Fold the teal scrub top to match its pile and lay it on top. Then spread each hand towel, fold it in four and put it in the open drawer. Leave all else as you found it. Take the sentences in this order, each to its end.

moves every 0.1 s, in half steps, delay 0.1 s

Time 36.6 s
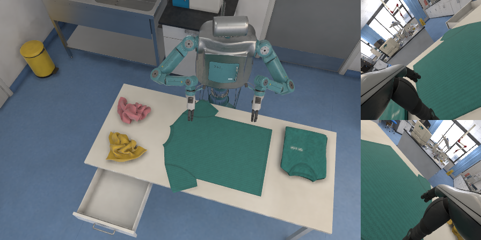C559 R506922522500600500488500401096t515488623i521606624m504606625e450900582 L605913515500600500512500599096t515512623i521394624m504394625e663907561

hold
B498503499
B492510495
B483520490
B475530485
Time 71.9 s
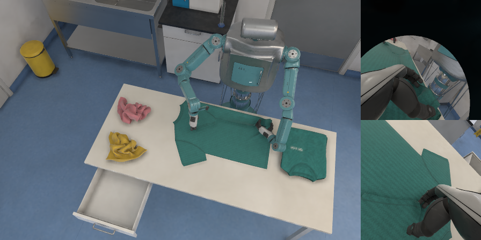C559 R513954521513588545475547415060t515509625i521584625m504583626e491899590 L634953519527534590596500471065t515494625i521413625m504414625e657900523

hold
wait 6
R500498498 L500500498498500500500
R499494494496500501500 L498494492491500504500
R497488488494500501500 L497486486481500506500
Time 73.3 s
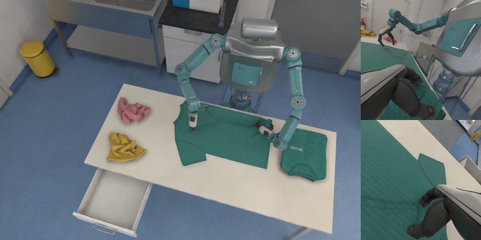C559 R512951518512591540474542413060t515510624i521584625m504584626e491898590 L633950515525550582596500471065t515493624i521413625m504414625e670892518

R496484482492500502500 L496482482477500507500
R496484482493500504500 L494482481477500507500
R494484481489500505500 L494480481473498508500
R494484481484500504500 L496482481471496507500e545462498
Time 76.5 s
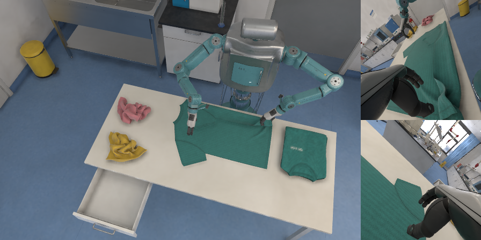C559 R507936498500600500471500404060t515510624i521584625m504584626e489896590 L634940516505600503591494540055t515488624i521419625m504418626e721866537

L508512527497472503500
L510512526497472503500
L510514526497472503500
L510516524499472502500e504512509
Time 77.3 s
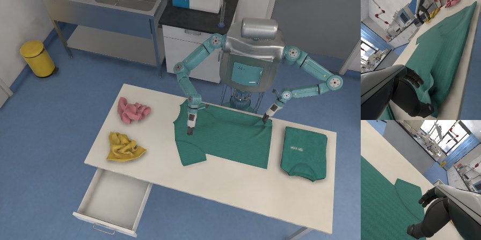C559 R507936498500600500471500404060t515510624i521584625m504584626e489896591 L637947525501600500569499573055t515488624i521419625m504418625e723873542

L500520502
L500522500
L500522500
L500524500
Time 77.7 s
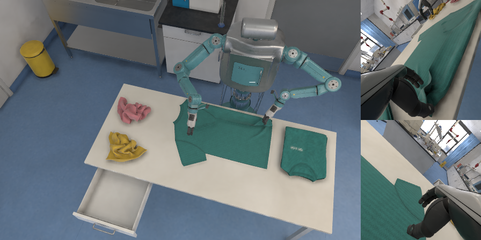C559 R507936498500600500471500404060t515510624i521584625m504584626e489896591 L637951525500600500567500575055t515488624i521419625m504418625e722875542

L500524500
L500514500
hold
hold
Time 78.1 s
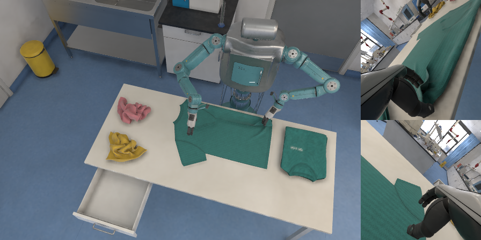C559 R507936498500600500471500404060t515510624i521584625m504584626e489896591 L637954525500600500567500574055t515488624i521419625m504418625e721877541

Lt500497500i500503500m500502500
Lt500495500i500505500m500505500
Lt500495500
Lt500495500i500505500m500505500
Lt500496500i500504500m500504500
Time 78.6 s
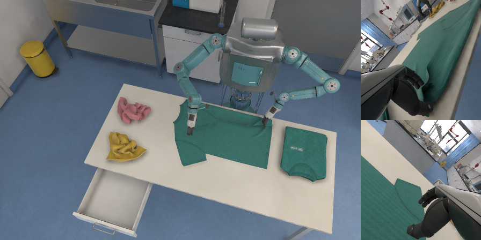C559 R507936498500600500471500404060t515510624i521584625m504584626e489896591 L637954525500600500567500574046t515484624i521423625m504422625e721877541

Lt500496500i500504500m500504500
Lt500496500i500504500m500504500
Lt500496500i500504500m500504500
Lt500496500i500504500m500504500
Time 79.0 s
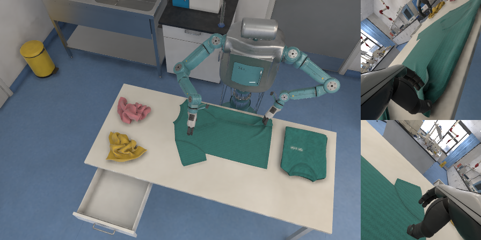C559 R507936498500600500471500404060t515510624i521584625m504584626e489896591 L637954525500600500567500574036t515479624i521428625m504427625e721877541

Lt500496500i500504500m500504500
Lt500496500i500504500m500504500
Lt500496500i500504500m500504500
Lt499496500i500504500m500504500
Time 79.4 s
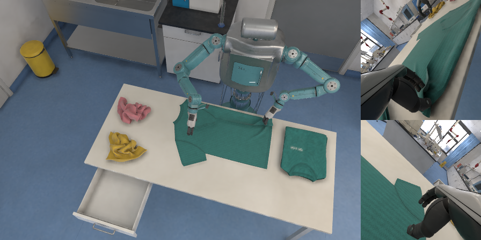C559 R507936498500600500471500404060t515510624i521584625m504584626e489896591 L637954525500600500567500574027t516475624i521433625m504432625e721877541

Lt499495500i500504500m500504500
Lt500495500i500504500m500504500
Lt500495500i500504500m500504500
Lt500495500i500504500m500504500
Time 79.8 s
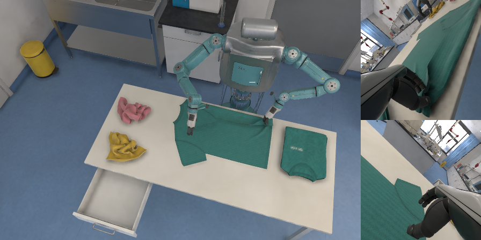C559 R507936498500600500471500404060t515510624i521584625m504584626e489896591 L637954525500600500567500574017t515469624i521438625m504437625e721877541

Lt500495500i500504500m500504500
Lt500495500i500504500m500504500
Lt500495500i500504500m500505500
Lt500495500i500505500m500505500
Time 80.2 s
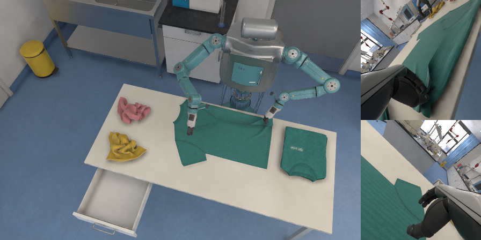C559 R507936498500600500471500404060t515510624i521584625m504584626e489896591 L637954525500600500567500574005t515463625i521444625m504443625e721877541

Lt500495500i500505500m500505500
Lt500495500i500505500m500505500
Lt500493499i500506499m500505500
Li500507498m500506499
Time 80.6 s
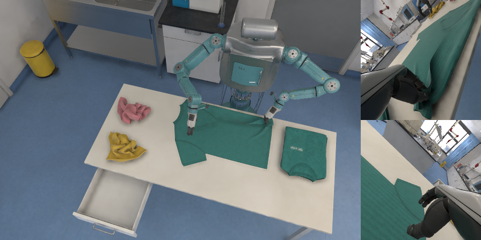C559 R507936498500600500471500404060t515510624i521584625m504584626e489896591 L637954525500600500567500574000t515461626i521446626m504447626e721877541

Lt500496499i500504499m500502499
Lt501483494i498512496m500505497
Lt503470486i497520491m501509494
Lt505462480i497526487m501512493
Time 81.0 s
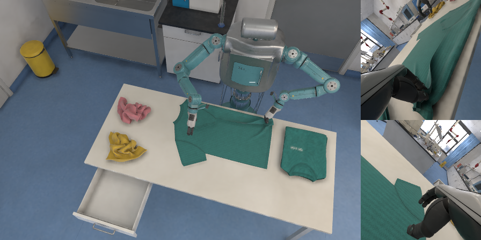C559 R507936498500600500471500404060t515510624i521584625m504584626e489896591 L637954525500600500567500574000t515460625i521448626m504449625e721877541

Lt505462480m501512493
hold
hold
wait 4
L503498493507496494500
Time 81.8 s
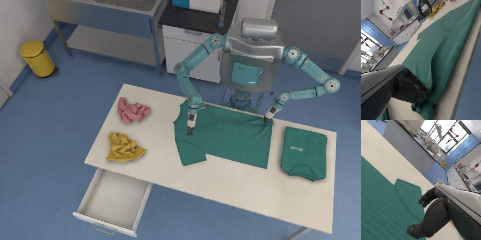C559 R507936498500600500471500404060t515510624i521584625m504584626e489896591 L637954525500600500567500574000t514459625i521448626m502450625e721877541

L503494485514492489500
L504494481515492486500
L504496483517492486500
L504498483518492488500
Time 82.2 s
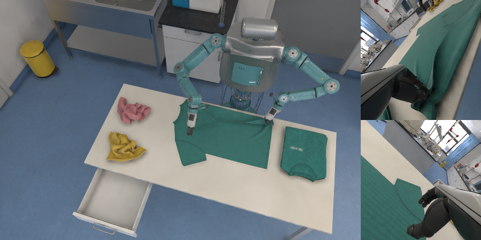C559 R507936498500600500471500404060t515510624i521584625m504584626e489896591 L638953523506600508563490577000t514459625i521448626m502450625e719875538

L502498483518492488500
L502498483515492486500e475488471
L504500481517490486500
L503502479519490485500
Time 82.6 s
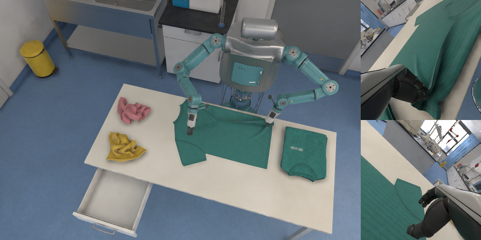C559 R507936498500600500471500404060t515510624i521584625m504584626e489896591 L639953520515597521557475578000t514459625i521448626m502450625e715874533

L504504481523492484500
L504506481523492484500
L503510479525490486500
L503512479525490486500
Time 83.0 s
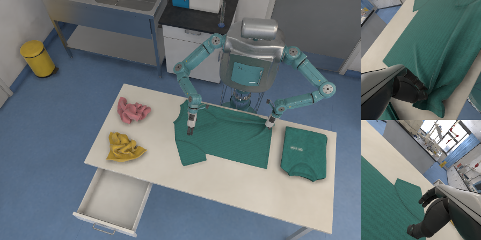C559 R507936498500600500471500404060t515510624i521584625m504584626e489896591 L640954516524589539547454576000t514458625i521448626m502450625e707872526

L503516479524490486500
L505518478523492484500
L504518481521492485500
L501510487514494491500
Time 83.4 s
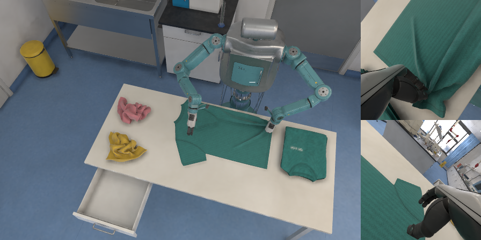C559 R507936498500600500471500404060t515510624i521584625m504584626e489896591 L641956513528579554538439570000t514458625i521448626m502450625e702874522

L501504496
hold
hold
hold
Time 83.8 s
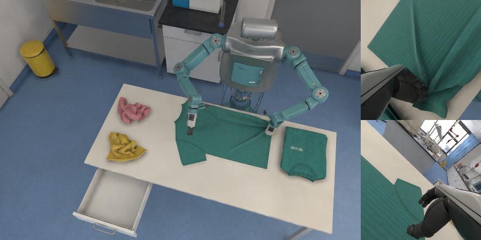C559 R507936498500600500471500404060t515510624i521584625m504584626e489896591 L642957512530574560533433566000t514458625i521448626m502450625e698875521

hold
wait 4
L500498500498500500500t505466482i497523488m503510494
L500496500497500503500t503484493i499506497m502498499
L498496500495500503500t501515500i500483500m502478501
